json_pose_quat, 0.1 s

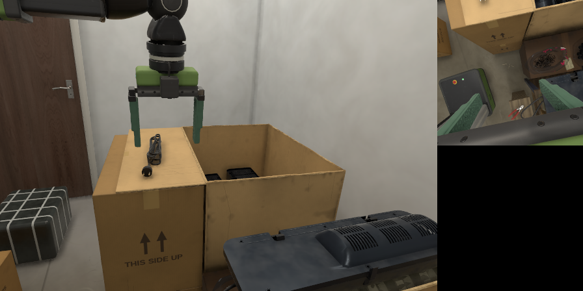R 126 -601 424, 14 -1 -99, -8 -100 0, 110. Camera -406 -501 599, 87 -35 -33, -36 -93 4
{"arm": {"position": [0.126, -0.601, 0.424], "rotation": [0.002, 0.997, -0.041, 0.069], "gripper": 0.110}}

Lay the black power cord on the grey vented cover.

{"arm": {"position": [0.198, -0.621, 0.432], "rotation": [0.012, 0.987, -0.080, 0.142]}}
